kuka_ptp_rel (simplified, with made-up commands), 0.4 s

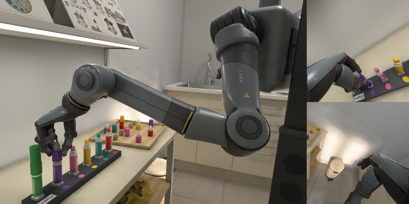R joints 48 146 -79 130 -48 22 158, 380 -425 281, 0 -1 -100, 100 -1 0, 96, tips 17 -13 122, 29 106 123, 6 107 125, -18 107 121. L joints -27 23 39 121 33 -71 8, 318 604 121, 4 1 -100, -84 -55 -4, 16, tips 17 -31 123, 25 -65 124, 6 -64 124, -14 -43 56. Torso joints 685. Base. Camera -230 813 358, 69 -70 -18, -71 -71 4

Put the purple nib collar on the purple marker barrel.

R: PTP_REL {A1 0.10, A2 -0.18, A3 -0.20, A4 -0.21, A5 0.07, A6 0.04, A7 -0.19}
L: PTP_REL {A1 -3.05, A2 9.02, A3 4.45, A4 -6.84, A5 27.77, A6 -0.24, A7 -28.81}
L: GRIP(1.6)
